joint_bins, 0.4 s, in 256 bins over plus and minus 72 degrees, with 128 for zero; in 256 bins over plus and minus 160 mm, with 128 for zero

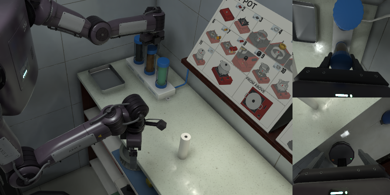R joints 8 -4 -27 98 -1 -107 28, 443 -30 175, 0 0 -100, 0 -100 0, 110. L joints 48 22 29 36 63 -81 25, 515 581 160, 0 0 -100, 84 54 0, 57. Torso joints 891. Base. Camera 437 -746 1082, 4 74 -67, 100 -1 5

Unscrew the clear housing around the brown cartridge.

128 128 128 128 128 128 128 255 141 128 144 115 141 149 187 157 128 128 128 128
